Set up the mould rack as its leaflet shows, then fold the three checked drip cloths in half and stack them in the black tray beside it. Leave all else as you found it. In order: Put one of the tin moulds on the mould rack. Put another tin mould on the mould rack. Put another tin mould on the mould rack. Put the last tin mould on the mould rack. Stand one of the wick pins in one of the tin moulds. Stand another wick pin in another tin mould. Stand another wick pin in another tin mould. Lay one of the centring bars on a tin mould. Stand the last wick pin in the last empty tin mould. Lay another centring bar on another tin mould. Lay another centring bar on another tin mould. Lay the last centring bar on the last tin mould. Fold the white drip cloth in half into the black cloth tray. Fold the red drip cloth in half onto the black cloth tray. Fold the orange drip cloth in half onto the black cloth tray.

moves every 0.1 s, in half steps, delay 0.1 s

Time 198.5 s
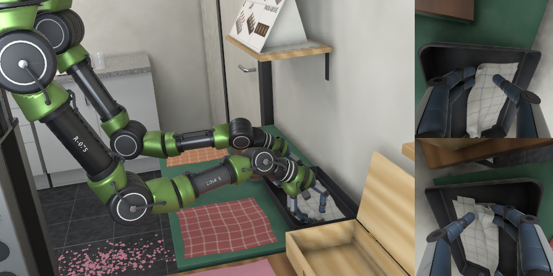C521 R558662509536593506408536484030t500475645i512523647m488523646e442616468 L549662561536593506592464518030t500524646i512477646m488477647e427615560

R493480501500500503500 L490478498500500503500
R490472500499500506500 L487474497498500504500
R489466499 L485468497499500506500
R487464497498500507500 L485464497498502507500
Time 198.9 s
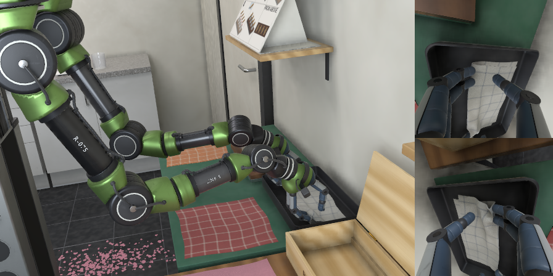C521 R557659509534594506407534484030t500475645i512523647m488523646e442616468 L548659561534594506592465518030t500524646i512477646m488477647e426616560

R485464497499500508500 L482462497499502508500
R483462498498500510500 L483462498499500508500
R483464498499500508500 L483464498499500508500
R483466498499500508500 L485466497499500508500
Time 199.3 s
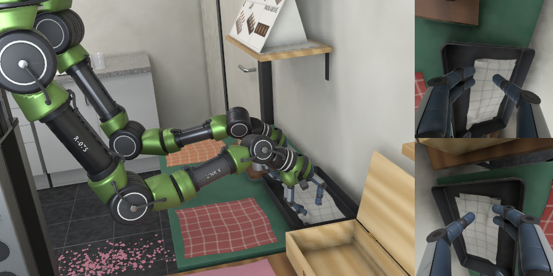C521 R555653509530595505406530484030t500475645i512523647m488523646e442616469 L545654560530595505594470518030t500524646i512477646m488477647e426615560

R487472497498500507500 L485472497499500508500
R490478498498500507500 L487476497
R493486498
R494492499
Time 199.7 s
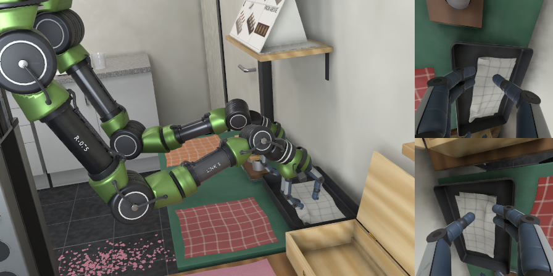C521 R553649508526596504405526484030t500475645i512523647m488523646e443615469 L543649560526596505595473518030t500524646i512477646m488477647e427615560

L497496500
hold
hold
R486500496t500494500i500506500m500506500 L487498497500500503500t500506500i500494500m500494500
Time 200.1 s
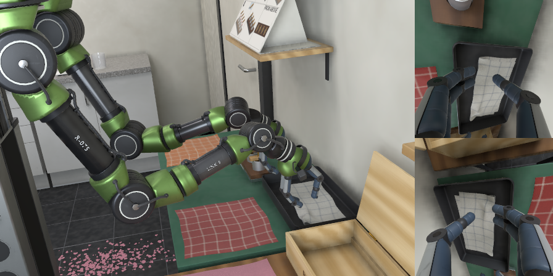C521 R552649508525597504405526484030t500475645i512523647m488523646e443615469 L543649560526596505595474518030t500524646i512477646m488477647e427615560

R474500490500500503500 L475498492499500506500
R455500485499500506500 L457500486498500507500
R444498482499500508500 L442500480498500510500
R430500477499500511500 L431500476498500510500
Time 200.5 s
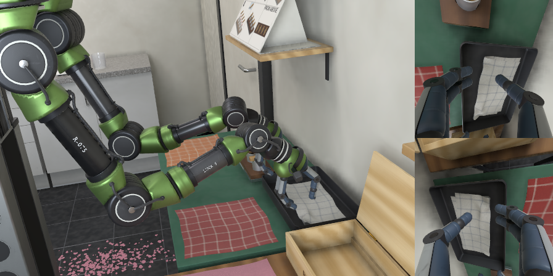C521 R547649506523597504404523484042t500470645i512528647m488529646e439617467 L538649558523597504596477518041t500530646i512471647m488472647e424616560

R423500475497500513500 L424500474497500513500m500499500
R419502473497500513500 L420500472499500514500
R416502473497500513500 L419500471499502514500
R416502473497500513500 L418502472499502514500
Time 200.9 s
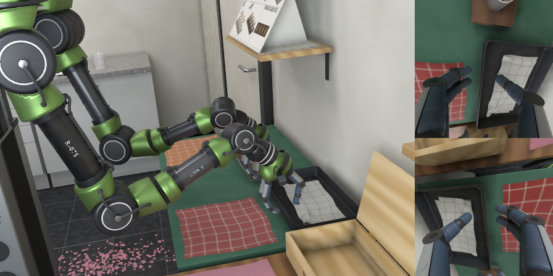C521 R534649502517599503403517484042t500470645i512529647m488529646e431620464 L526649554516599503597484518042t500530646i512471647m488471647e417619559

R416504473499500514500 L419504473497502513500
R419508473499500514500 L420508472497500513500
R420512472497502513500 L422512474497500513500
R422516474499502511500 L423514472497500513500
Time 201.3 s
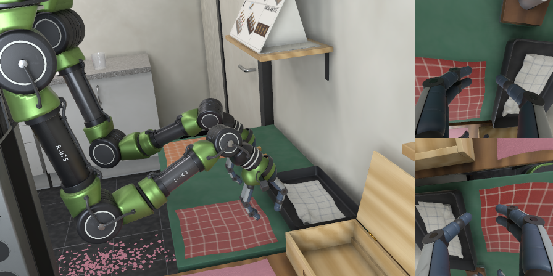C521 R521651498510600502402510484042t500470645i512529647m488529646e423622460 L513650549509600501598491518042t500530646i512471647m488471647e409621559

R423518475498500510500 L426516473497500513500
R424520474499500511500 L427520474499502511500
R429520476498500510500 L430520475498502510500
R433524478498500510500 L435524478499502508500
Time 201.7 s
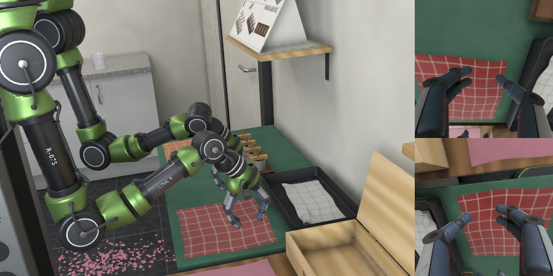C521 R509654494504600501401504484042t500470645i512529647m488529646e414623456 L501653545503600500598497517042t500530646i512471647m488471647e401622560

R441526481 L442526480498500507500
R452528485499500506500 L455528485499500506500
R464528491 L464528491
R475526495 L475526495
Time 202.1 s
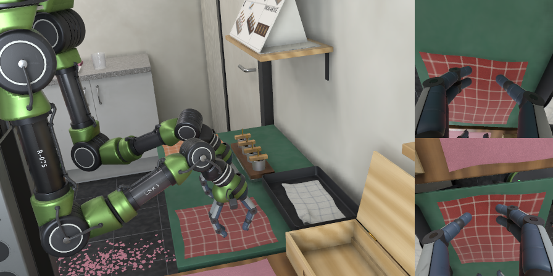C521 R501658491501600500401501484042t500470645i512529647m488529646e407623453 L493658542500600500599500517042t500530646i512471647m488471647e395623561

R482522497 L482522497
R489514499
hold
hold
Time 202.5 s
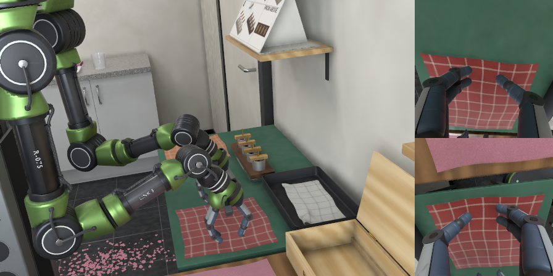C521 R499661491500600501401500484042t500470645i512529647m488529646e404623452 L491660542500600500599500517042t500530646i512471647m488471647e393623562

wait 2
R499504498 L497504500
R497508500 L497510500
R496514498498500501500 L497516500
R496516498 L497520500
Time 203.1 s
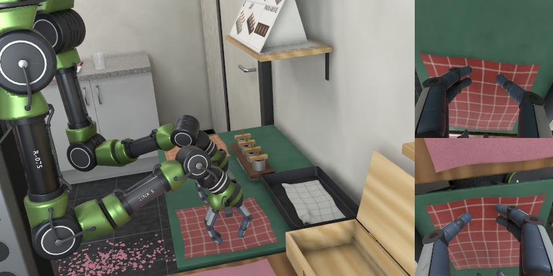C521 R499662491500600501401500484042t500470645i512529647m488529646e404623452 L491662542499600500599501517042t500530646i512471647m488471647e393623562

R496520498 L497522500
R496520498 L496524501
R496518498 L497520500
R497516500 L497516500
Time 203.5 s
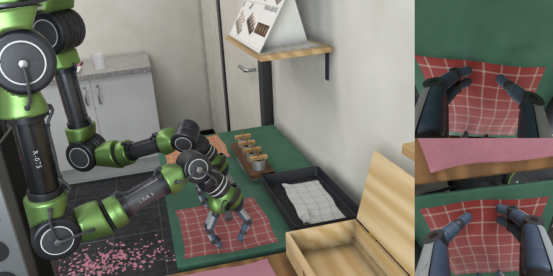C521 R498665490500600500401500484042t500470645i512529647m488529646e404623451 L491665542499600500599501517042t500530646i512471647m488471647e392623562

R497512500 L497512500
R498508501 L497508500
L500504500
hold
